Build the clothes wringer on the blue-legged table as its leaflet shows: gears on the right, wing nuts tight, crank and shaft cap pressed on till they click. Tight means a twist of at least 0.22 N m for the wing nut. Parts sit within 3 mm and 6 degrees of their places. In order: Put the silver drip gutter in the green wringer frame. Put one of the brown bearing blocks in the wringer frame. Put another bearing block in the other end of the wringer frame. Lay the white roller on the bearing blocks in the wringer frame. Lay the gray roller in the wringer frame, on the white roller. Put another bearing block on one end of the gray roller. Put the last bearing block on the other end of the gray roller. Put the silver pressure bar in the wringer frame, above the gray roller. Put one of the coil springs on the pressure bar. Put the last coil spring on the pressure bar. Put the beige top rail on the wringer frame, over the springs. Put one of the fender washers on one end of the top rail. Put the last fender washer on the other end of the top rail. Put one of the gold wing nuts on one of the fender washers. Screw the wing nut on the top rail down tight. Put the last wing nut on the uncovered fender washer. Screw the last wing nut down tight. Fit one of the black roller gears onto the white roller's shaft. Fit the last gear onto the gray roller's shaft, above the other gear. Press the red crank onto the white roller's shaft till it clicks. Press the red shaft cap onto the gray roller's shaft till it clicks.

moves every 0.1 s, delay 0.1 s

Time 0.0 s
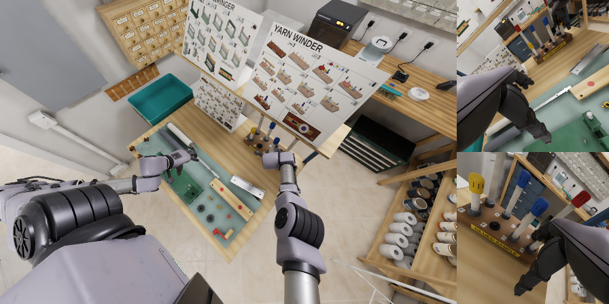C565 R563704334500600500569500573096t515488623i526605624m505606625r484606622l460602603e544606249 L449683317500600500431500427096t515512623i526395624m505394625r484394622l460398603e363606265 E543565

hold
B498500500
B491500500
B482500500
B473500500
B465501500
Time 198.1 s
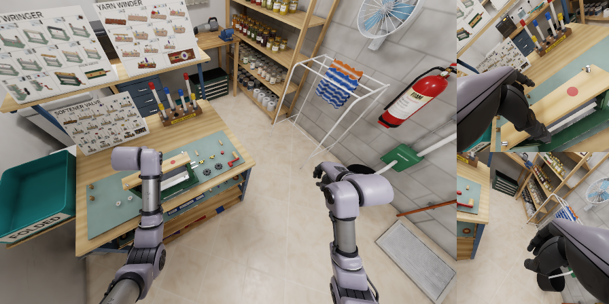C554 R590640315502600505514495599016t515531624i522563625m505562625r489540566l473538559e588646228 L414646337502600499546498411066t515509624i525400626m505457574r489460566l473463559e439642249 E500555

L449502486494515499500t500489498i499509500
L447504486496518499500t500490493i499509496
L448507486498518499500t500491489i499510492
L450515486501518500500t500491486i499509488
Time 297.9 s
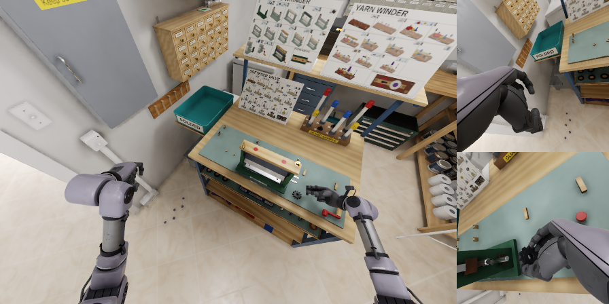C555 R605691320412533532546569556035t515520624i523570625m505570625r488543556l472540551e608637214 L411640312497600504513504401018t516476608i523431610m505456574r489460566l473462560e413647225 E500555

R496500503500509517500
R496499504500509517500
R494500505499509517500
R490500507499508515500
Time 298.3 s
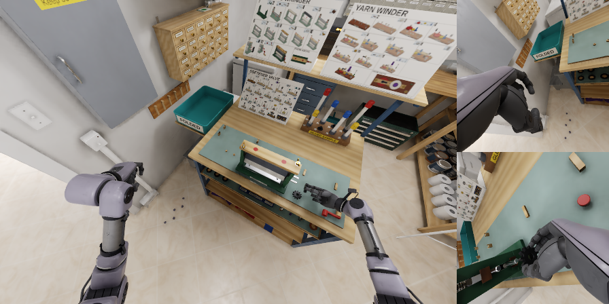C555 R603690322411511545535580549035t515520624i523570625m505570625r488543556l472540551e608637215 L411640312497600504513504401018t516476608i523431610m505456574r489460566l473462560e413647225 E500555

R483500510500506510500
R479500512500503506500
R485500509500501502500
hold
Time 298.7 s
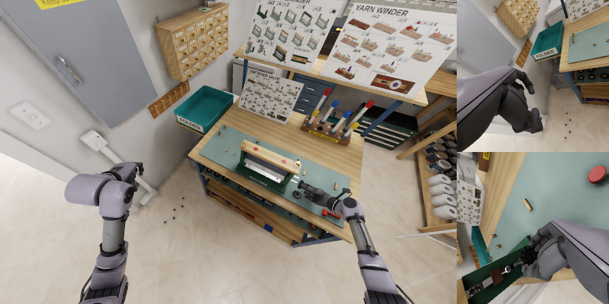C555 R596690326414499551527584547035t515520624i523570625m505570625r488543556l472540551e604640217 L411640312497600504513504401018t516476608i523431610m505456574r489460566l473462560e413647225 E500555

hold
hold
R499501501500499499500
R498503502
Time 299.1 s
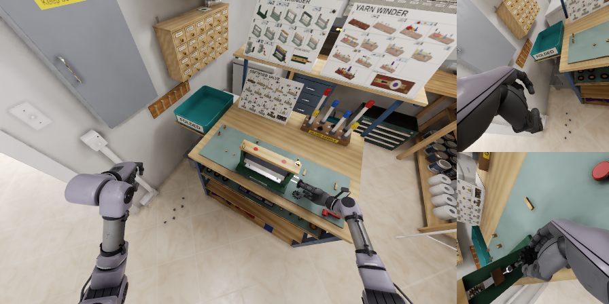C555 R596690327414500551527584547035t515520624i523570625m505570625r488543556l472540551e603640217 L411640312497600504513504401018t516476608i523431610m505456574r489460566l473462560e413647225 E500555

R499502502500499499500
hold
R498500501
R496501502
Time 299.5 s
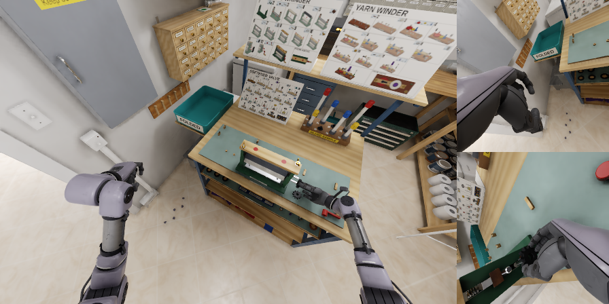C555 R596690327413501550528584547035t515520624i523570625m505570625r488543556l472540551e602640218 L411640312497600504513504401018t516476608i523431610m505456574r489460566l473462560e413647225 E500555

R494501503
R494500503
hold
R497500502
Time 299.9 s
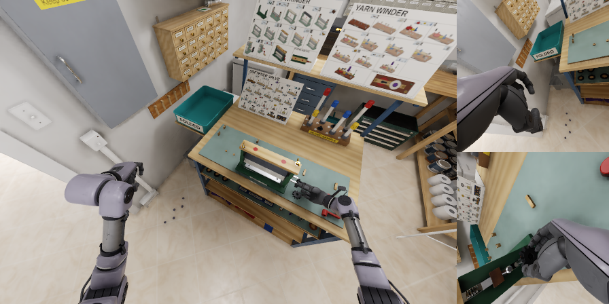C555 R594690328413501550528584547035t515520624i523570625m505570625r488543556l472540551e601641219 L411640312497600504513504401018t516476608i523431610m505456574r489460566l473462560e413647225 E500555

hold
hold
hold
hold
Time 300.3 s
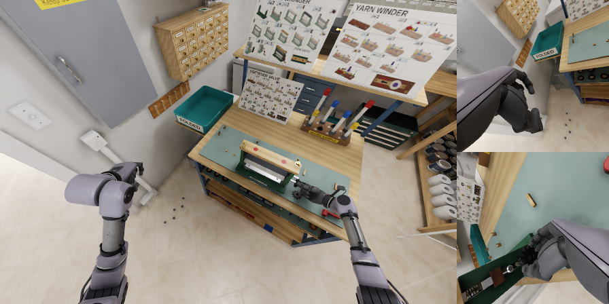C555 R593690329413501550528584547035t515520624i523570625m505570625r488543556l472540551e601641219 L411640312497600504513504401018t516476608i523431610m505456574r489460566l473462560e413647225 E500555

R501500500
R502500500
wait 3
R494500504
R487500508
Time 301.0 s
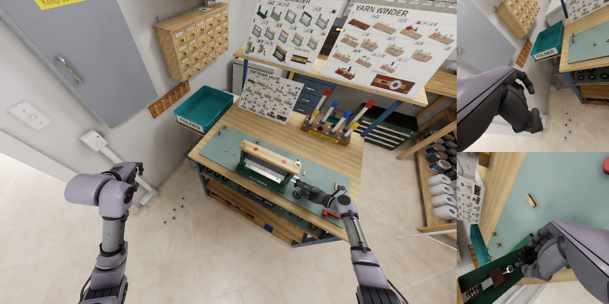C555 R594690329413501550528584547035t515520624i523570625m505570625r488543556l472540551e601641219 L411640312497600504513504401018t516476608i523431610m505456574r489460566l473462560e413647225 E500555

R484500510
R486500509
R493500504
hold
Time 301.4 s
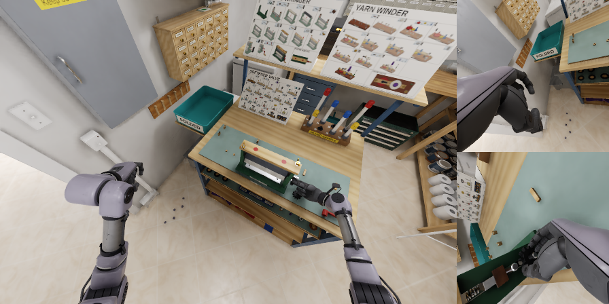C555 R588691332413501550528584547035t515520624i523570625m505570625r488543556l472540551e597643221 L411640312497600504513504401018t516476608i523431610m505456574r489460566l473462560e413647225 E500555

R499500501
hold
Rt501517497i500492498m500492498
Rt500506499i500497499m500497499
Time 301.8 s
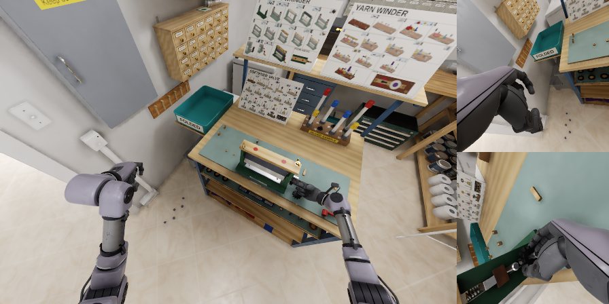C555 R588690332413501550528584547035t515520624i523570625m505570625r488543556l472540551e597643221 L411640312497600504513504401018t516476608i523431610m505456574r489460566l473462560e413647225 E500555

Rt500499500i500501500m500501500
hold
Ri500501500m500501500
Rt501500500i500501500m500501500
Rt501498500i500503500m500503500
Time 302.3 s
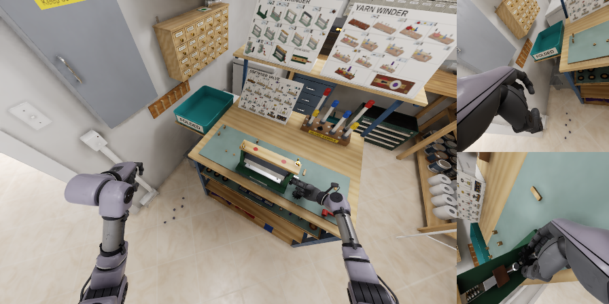C555 R588691332413501550528584547039t515517624i523571625m505571625r488543556l472540551e597643221 L411640312497600504513504401018t516476608i523431610m505456574r489460566l473462560e413647225 E500555

Rt501494500i501509500m500508500r500499503l500499502
Rt500490500i501511500m500510500r500499505l500499504
Rm500508500r500499505l500499504
Rt500498500r500499505l500499505
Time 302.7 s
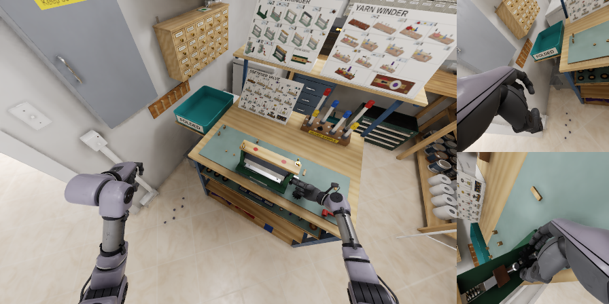C555 R588690332413501550528584547056t515510625i524581625m505580626r488542560l473539554e597643221 L411640312497600504513504401018t516476608i523431610m505456574r489460566l473462560e413647225 E500555

Rt500502500m500502500r500499504l500499504
R502500499r500499504l500499503
R511500493
R522500487500500499500t500499500i500502500m500502500
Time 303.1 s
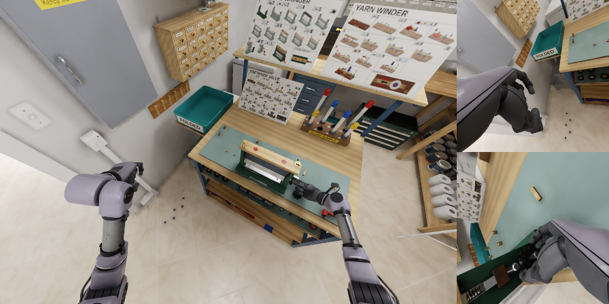C555 R588690332413501550528584547058t515510625i524583625m505583625r489540565l473538559e597643221 L411640312497600504513504401018t516476608i523431610m505456574r489460566l473462560e413647225 E500555

R527499484500498495500t500498500l500500501
R524498486500496491500
R515498491500493488500
R506499495501491485500
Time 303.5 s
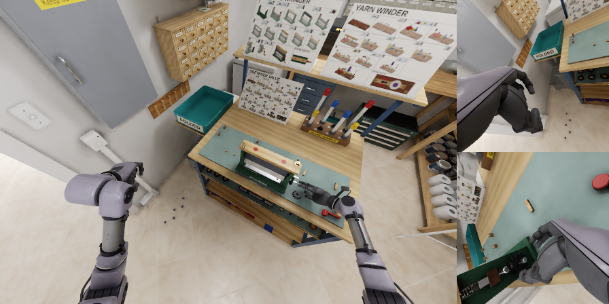C555 R598690326412509547533581548061t515509625i524585625m505585625r489540566l473538560e603640218 L411640312497600504513504401018t516476608i523431610m505456574r489460566l473462560e413647225 E500555

R500498498501491483500
R499498498501491483500
R499499497500491483500
R500499498501491484500
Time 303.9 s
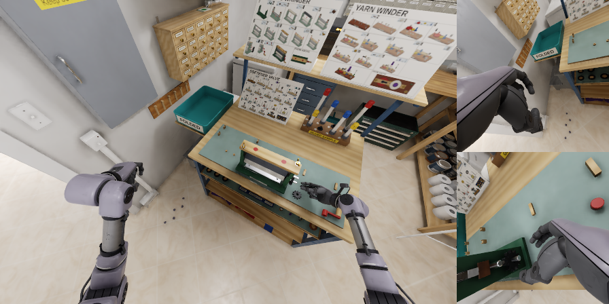C555 R599691324411529535545571554062t515508625i524585625m505585625r489540566l473538560e604639217 L411640312497600504513504401018t516476608i523431610m505456574r489460566l473462560e413647225 E500555

R499498498501491483500
R499498498501491484500
R499499498500491484500
R499499498500491484500
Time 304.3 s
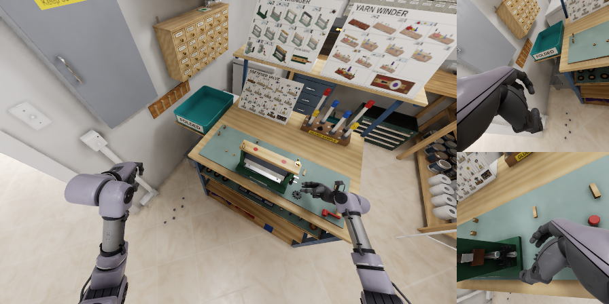C555 R599691323417550524553559561062t515508625i524585625m505585625r489540566l473538560e602641216 L411640312497600504513504401018t516476608i523431610m505456574r489460566l473462560e413647225 E500555

R498498498501491483500
R499499498501491483500
R499499498501491483500
R498499498501491484500
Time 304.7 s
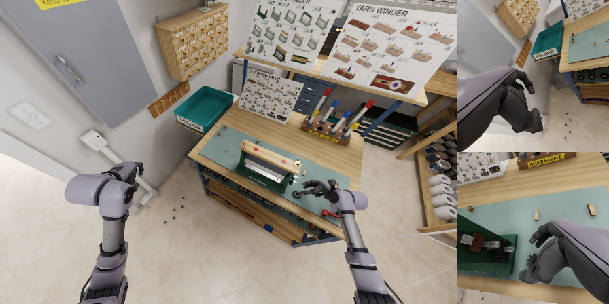C555 R599691321429569514557545569062t515508625i524585625m505585625r489540566l473538560e599643217 L411640312497600504513504401018t516476608i523431610m505456574r489460566l473462560e413647225 E500555

R498500497500491484500
R497500497500491483500
R497499498501491483500
R497500497501491484500
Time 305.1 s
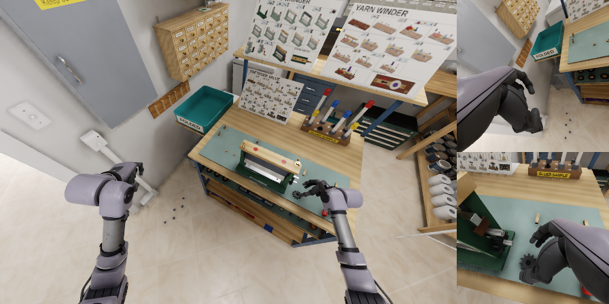C555 R599691320446584507557530577062t515508625i524585625m505585625r489540566l473538560e594645217 L411640312497600504513504401018t516476608i523431610m505456574r489460566l473462560e413647225 E500555

R498500497500491484500
R498500497500491484500
R498500497501491483500
R497501497501491483500
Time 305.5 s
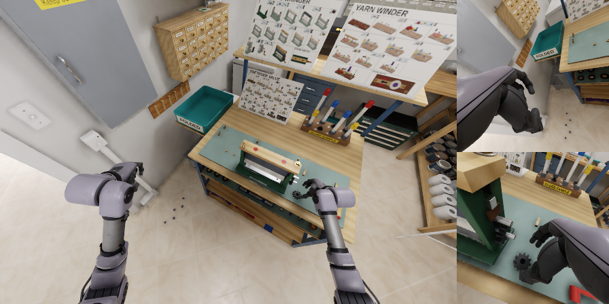C555 R599691319467594502551517584062t515508625i524585625m505585625r489540566l473538560e588648217 L411640312497600504513504401018t516476608i523431610m505456574r489460566l473462560e413647225 E500555

R497501497500491483500
R497500497500491484500
R498500497501492485500
R498501497501493487500
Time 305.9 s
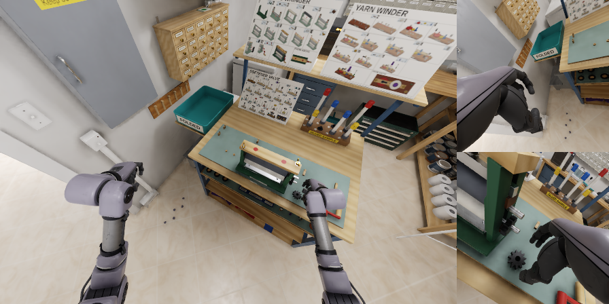C555 R599692317490600499543505590062t515508625i524585625m505585625r489540566l473538560e581651215 L411640312497600504513504401018t516476608i523431610m505456574r489460566l473462560e413647225 E500555

R499501499500496492500
hold
R500500500
hold
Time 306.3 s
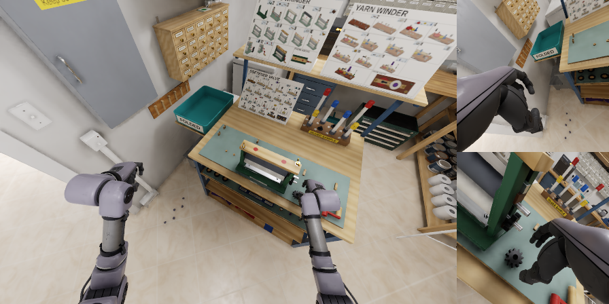C555 R599692317500600500538500592062t515508625i524585625m505585625r489540566l473538560e577652214 L411640312497600504513504401018t516476608i523431610m505456574r489460566l473462560e413647225 E500555

hold
hold
R496510504
R492520507
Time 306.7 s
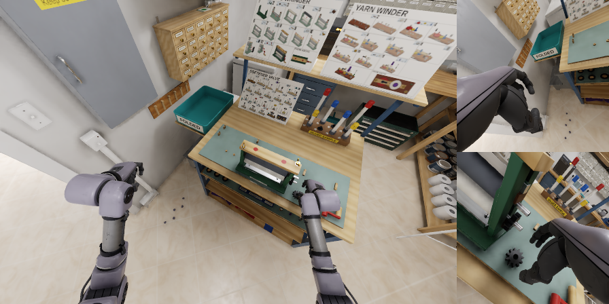C555 R599692317500600500538500592062t515508625i524585625m505585625r489540566l473538560e576652214 L411640312497600504513504401018t516476608i523431610m505456574r489460566l473462560e413647225 E500555

R491525507501499500500
R494524505
R497523503
R498519502
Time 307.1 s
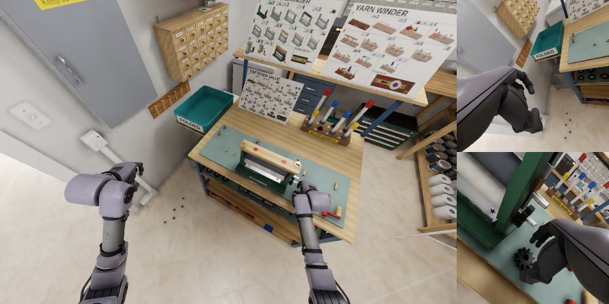C555 R596702319500600500538500593062t515508625i524585625m505585625r489540566l473538560e572653216 L411640312497600504513504401018t516476608i523431610m505456574r489460566l473462560e413647225 E500555

R500512500
hold
hold
hold
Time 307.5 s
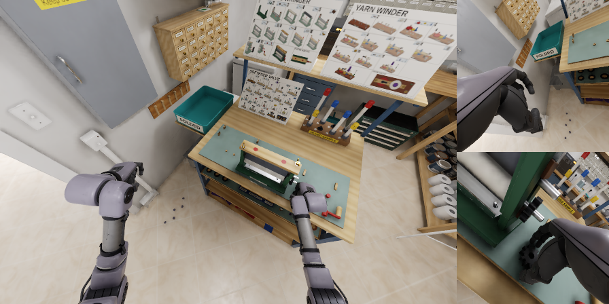C555 R596706319500600500538500593062t515508625i524585625m505585625r489540566l473538560e571653217 L411640312497600504513504401018t516476608i523431610m505456574r489460566l473462560e413647225 E500555

hold
R500500500t500501500i500498500m500498500
Rt500505500i500495500m500495500
Rm500495500
Rt500504500i500495500m500495500
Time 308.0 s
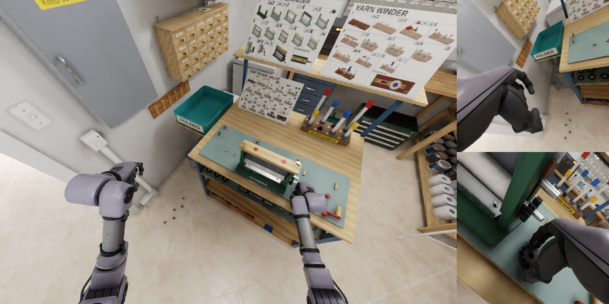C555 R596706319500600500538500593056t515511625i524582625m505582625r489540566l473538560e571653217 L411640312497600504513504401018t516476608i523431610m505456574r489460566l473462560e413647225 E500555

Rt500504500i500495500m500495500
Rt500504500i500495500m500495500
Rt500504500i500495500m500495500
Rt500504500i500495500m500495500
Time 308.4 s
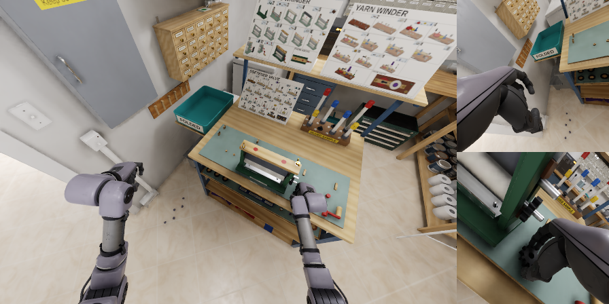C555 R596706319500600500538500593046t515515625i523576625m505576625r489540566l473538560e571653217 L411640312497600504513504401018t516476608i523431610m505456574r489460566l473462560e413647225 E500555

Rt500504500i500495500m500495500
Rt500505500i500495500m500495500
Rt500501500i500495500m500494500
Rt500508499i500497500m500497499r500500499l500500499
Rt501517496i500494498m500494497r500500497l500500497
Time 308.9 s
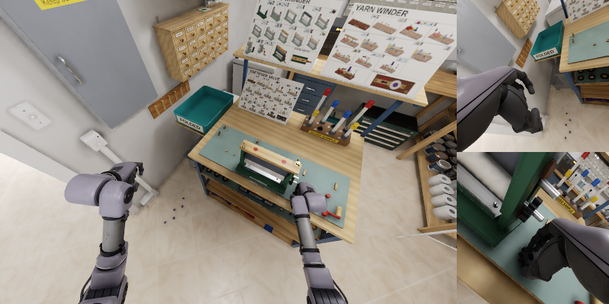C555 R596706319500600500538500593039t515516625i523570626m505570626r489540566l473538560e571653217 L411640312497600504513504401018t516476608i523431610m505456574r489460566l473462560e413647225 E500555

Rt502525494i499492497m500492496
R500498500t502522495i499491497m500491496r500500497l500500498
R500486500t502519496i499490498m500490497r500500497l500500498
R500475500500501501500l500500498
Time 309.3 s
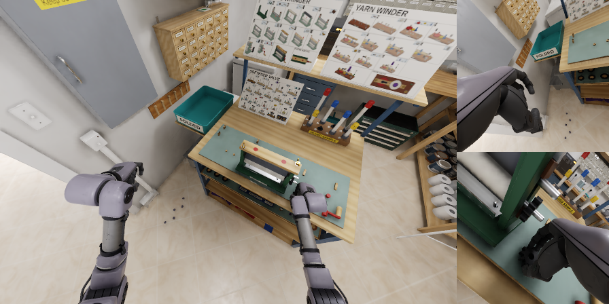C555 R596706319500600500538500593035t515520624i523570625m505570625r489540563l473538557e571653217 L411640312497600504513504401018t516476608i523431610m505456574r489460566l473462560e413647225 E500555

R502473501502502506500r500500497l500500498
R503477501503503512500
R505484501504504516500r500501497l500501498
R505489501504505518500
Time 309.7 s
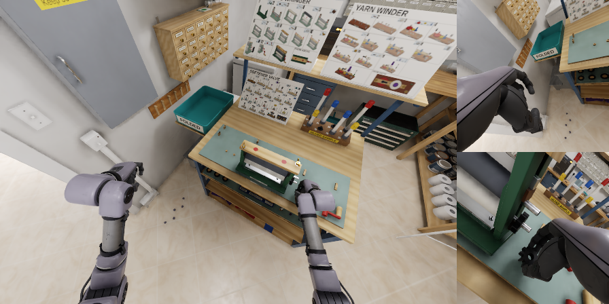C555 R596696320492600503540501592034t515520624i522569625m505569625r489540559l473538554e576652216 L411640312497600504513504401018t516476608i523431610m505456574r489460566l473462560e413647225 E500555

R504492501504505519500
R505493501504505518500t501519496r500501498l500501498
R505494501504505518500
R505494501505505518500
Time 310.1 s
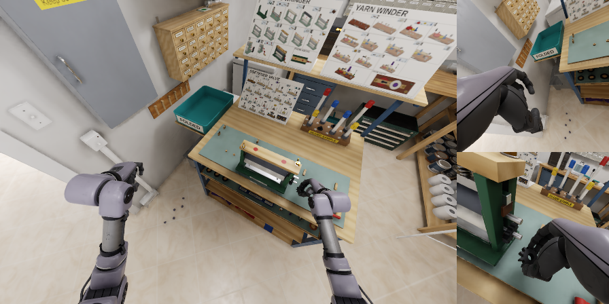C555 R597692320467594510546507589033t515521624i522569625m505569625r488542557l473539552e587649213 L411640312497600504513504401018t516476608i523431610m505456574r489460566l473462560e413647225 E500555

R505494501505506518500
R504495500505506518500
R504495501505505518500
R504495501504505517500
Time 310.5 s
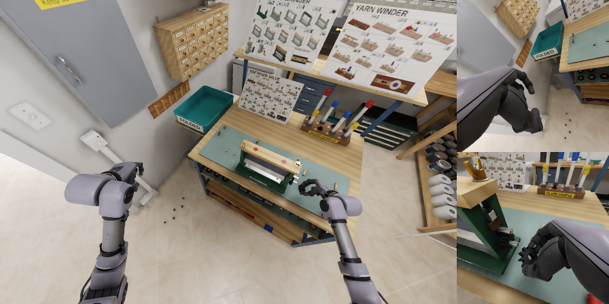C555 R598689321445581520550513586035t515520624i522569625m505569625r488542556l472540551e596646209 L411640312497600504513504401018t516476608i523431610m505456574r489460566l473462560e413647225 E500555

R504495501504505518500
R504495501505505518500
R504495501505505518500
R504495501504505518500
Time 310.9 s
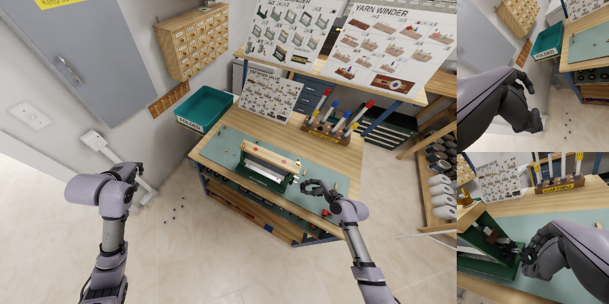C555 R598687322428564529552521583035t514520624i522569625m505569625r488542556l472540551e603642207 L411640312497600504513504401018t516476608i523431610m505456574r489460566l473462560e413647225 E500555

R503495500504505518500
R503495500505505518500
R503496500505505517500
R503495501504505517500
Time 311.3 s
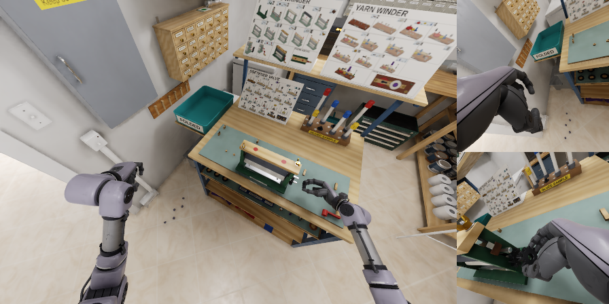C555 R599684323417541538551529581035t514520624i522569625m505569625r488542556l472540551e607639206 L411640312497600504513504401018t516476608i523431610m505456574r489460566l473462560e413647225 E500555

R502495501504505518500
R501495502504505518500
R499496503504505517500t503520496r500501500l500501499
R495496505504505516500
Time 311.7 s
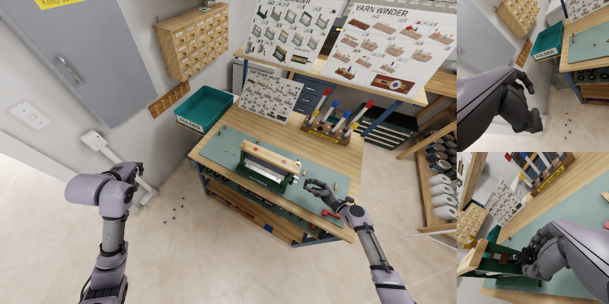C555 R600681323413516546549537579035t514520624i522569625m505569625r488542556l472540551e610637207 L411640312497600504513504401018t516476608i523431610m505456574r489460566l473462560e413647225 E500555

R487497509503503511500
R482498511502501505500
R486499509
R495500503
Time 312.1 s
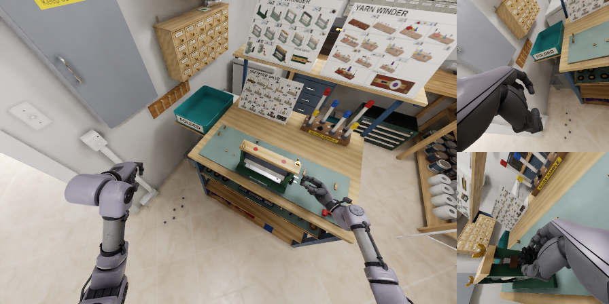C555 R595679327414500551546541579035t515520624i522569625m505569625r488543556l472541550e606639209 L411640312497600504513504401018t516476608i523431610m505456574r489460566l473462560e413647225 E500555

hold
hold
R500501502500502500500
R500502503500503500500
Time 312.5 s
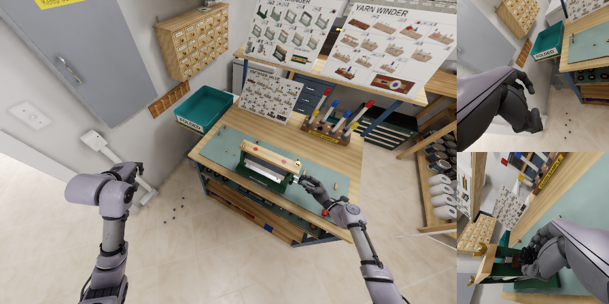C555 R594679328414500551546541579035t515520624i522569625m505569625r488543556l472541550e605640209 L411640312497600504513504401018t516476608i523431610m505456574r489460566l473462560e413647225 E500555

R499502502
R499501501500501500500
R498500502
R495500503
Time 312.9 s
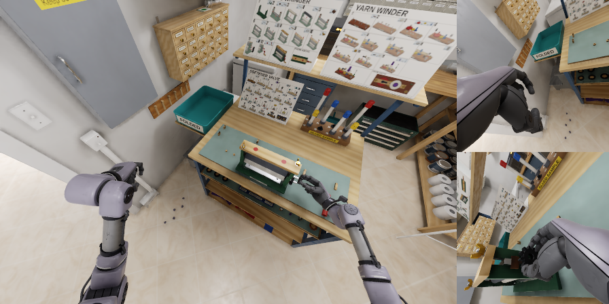C555 R594679329415500553549541577035t515520624i522569625m505569625r488543556l472541550e604641209 L411640312497600504513504401018t516476608i523431610m505456574r489460566l473462560e413647225 E500555

R494500504
R495500503
R497500502
hold
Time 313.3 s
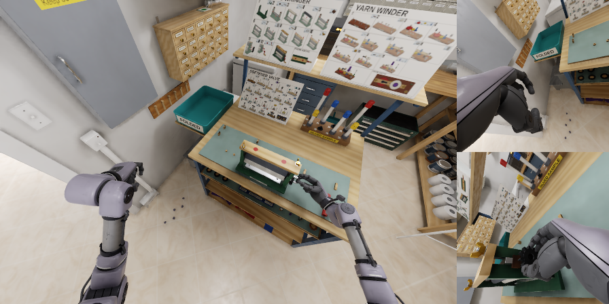C555 R592680330415500553549541577035t515520624i522569625m505569625r488543556l472541550e603642210 L411640312497600504513504401018t516476608i523431610m505456574r489460566l473462560e413647225 E500555

hold
hold
hold
hold
R496500502
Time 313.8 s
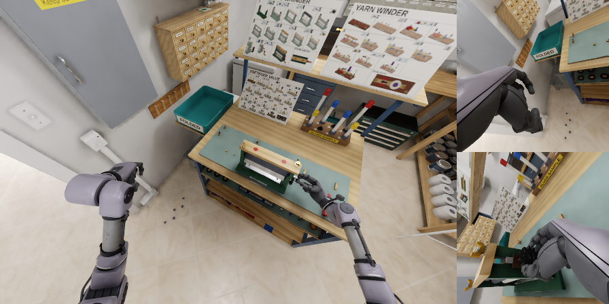C555 R592680330415500553549541577035t515519624i522569625m505569625r488543556l472541550e602642210 L411640312497600504513504401018t516476608i523431610m505456574r489460566l473462560e413647225 E500555

R492500505
R489500506t501520495m500492497
R490500506
hold
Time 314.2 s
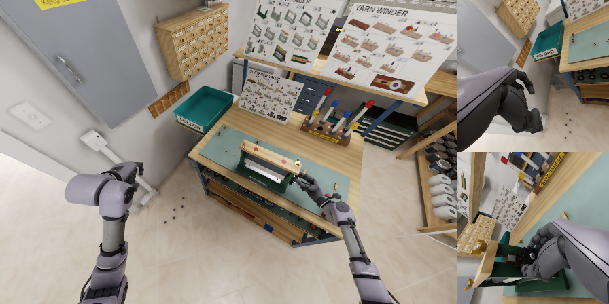C555 R589680332415500553549541577035t515520624i522569625m505569625r488543556l472541550e600643211 L411640312497600504513504401018t516476608i523431610m505456574r489460566l473462560e413647225 E500555

R498500501
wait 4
Rt501510498i500495499m500496499
Rt500499500i500499500m500499500
Ri500501500m500501500
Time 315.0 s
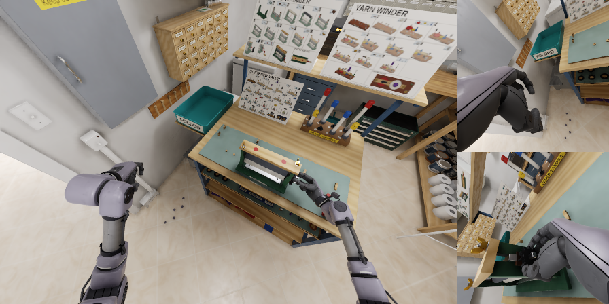C555 R588680333415500553549541577036t515519624i523570625m505570625r488543556l472541550e599644212 L411640312497600504513504401018t516476608i523431610m505456574r489460566l473462560e413647225 E500555

hold
Rt500501500i500501500m500501500
Rt501500500i500501500m500501500
Rt500496500i501506500m500505500
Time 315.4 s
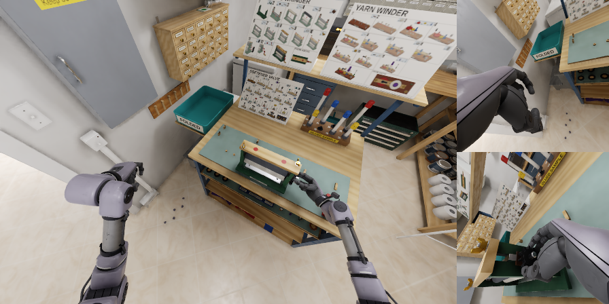C555 R588680333415500553549541577039t515517624i523571625m505571625r488543556l472541550e599644212 L411640312497600504513504401018t516476608i523431610m505456574r489460566l473462560e413647225 E500555

Rt500492500i501512500m500511500r500498505l500499504
Rt500490500i501511500m500511500r500499505l501497505
Rt500495500r500499505l501498506
Rt501500500i500502500m500502500r500499505l500499505
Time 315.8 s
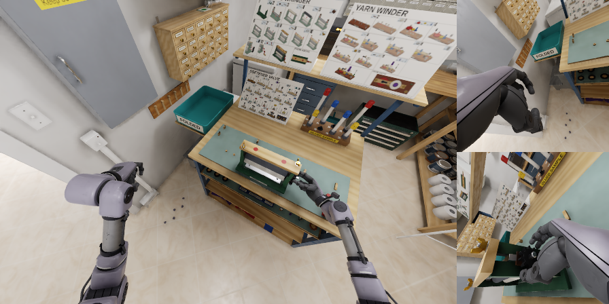C555 R588680333415500553549541577059t515508624i524583625m505583625r488542560l473538555e599644212 L411640312497600504513504401018t516476608i523431610m505456574r489460566l473462560e413647225 E500555

Rt500502500r500499505
R506500496t500502500r500499504l500500502
R518500489
R526501484500498498500t500504500i500497500m500496500
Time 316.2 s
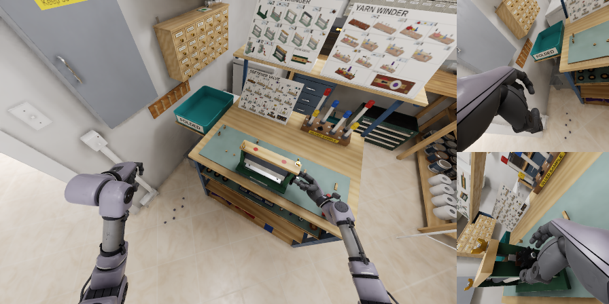C555 R589679332415500553549541577059t515510624i524584625m505583625r489540566l473538559e600643211 L411640312497600504513504401018t516476608i523431610m505456574r489460566l473462560e413647225 E500555

R527501483501495495500t500507500i499493500m500493500
R522500487504491492500t500510500i499490500
R515500491506488489500t500504500i500495500m500495500
R510499495507487487500t500503500i500495500m500495500
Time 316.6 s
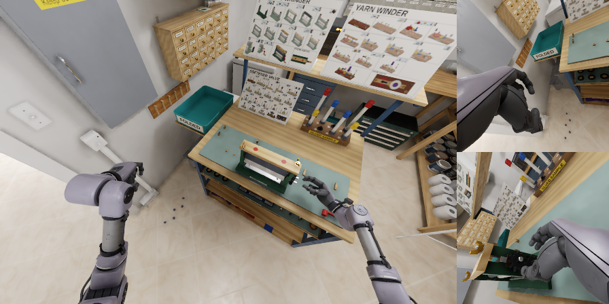C555 R599680325411506546545534583043t515518624i523575626m505577625r489540566l473538559e608638210 L411640312497600504513504401018t516476608i523431610m505456574r489460566l473462560e413647225 E500555

R508500495506486487500t500499500i500499500m500499500
R508501494506486488500t500506499i500496499m500497499r500500499
R509501494507486488500t500501500i500499500m500499500r500499500
R509501494507486488500t500501500i500499500m500499500r500499500
